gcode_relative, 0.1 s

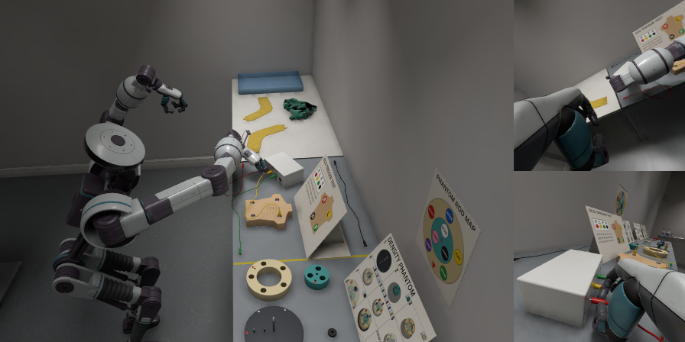R 846 246 32, 47 -6 -88, 22 -96 18, 0, tips 23 44 132, 28 69 135, 9 56 78. L 428 495 335, 0 0 -100, -100 -1 0, 9, tips 24 -37 133, 26 -79 135, 8 -54 93. Base. Camera 418 -1527 1357, 17 79 -59, 97 -24 -3

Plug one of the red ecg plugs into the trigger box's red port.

T1 G91 G1 X1.3 Y0.5 Z0.1
